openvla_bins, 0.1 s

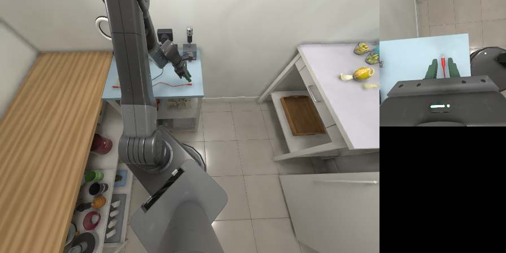R -2 -321 838, 47 32 82, 4 92 -38, 26. Base. Camera 720, 0 -38 -93

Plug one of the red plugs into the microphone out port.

128 130 132 128 128 128 61 128 128 128
